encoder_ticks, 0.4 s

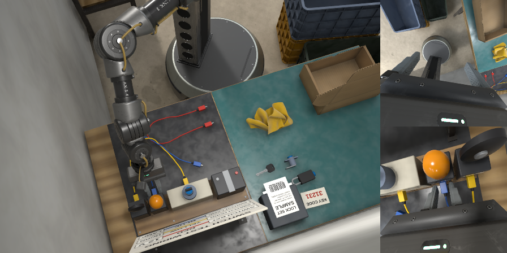R joints 79 121 -117 76 -26 7 -74, 74 -892 59, 30 -39 -87, -80 -61 0, 27. L joints 151 -7 -118 104 -35 50 -149, 384 -45 371, 0 0 -100, 0 -100 0, 110. Torso joints 725. Base. Camera 309 -1034 1301, -15 30 -94, 94 34 -4
2946,3428,712,2910,1752,2131,1203,27,3769,1968,703,3232,1644,2616,354,110,725,0,0,2048

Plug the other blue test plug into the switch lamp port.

2937,3434,722,2920,1749,2134,1199,32,3769,1968,703,3233,1644,2616,354,110,725,0,0,2048
